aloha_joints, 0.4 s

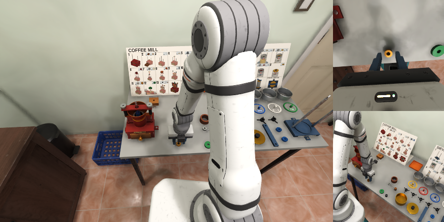R joints -22 27 141 0 12 14, 368 125 38, 0 0 -100, 14 -99 0, 38. Torso joints 485. Base. Camera 0 157 731, 63 5 -78, 8 -100 0
[-0.385, 0.471, 2.455, 0.004, 0.213, 0.239, 0.34, 0.485, 0.000, 0.000, 0.000]

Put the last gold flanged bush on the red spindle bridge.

[-0.384, 0.518, 2.453, 0.005, 0.169, 0.238, 0.34, 0.485, 0.000, 0.000, -0.001]
